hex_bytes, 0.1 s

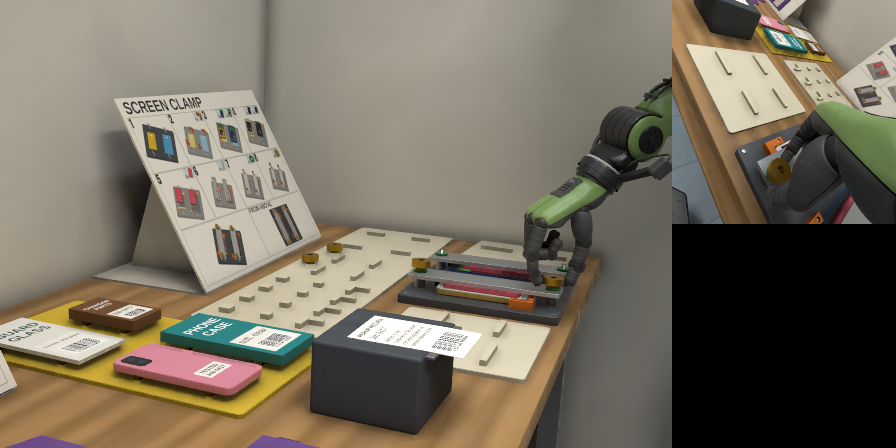R 310 293 1119, 1 100 0, -98 1 -20, 18, tips 15 24 125, 14 70 125, 7 44 74, -10 40 66. Base. Camera 345, 1 20 98, 100 -4 0

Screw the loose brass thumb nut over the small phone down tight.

800800800800800800D02800800800800800800800800800800800800800800800
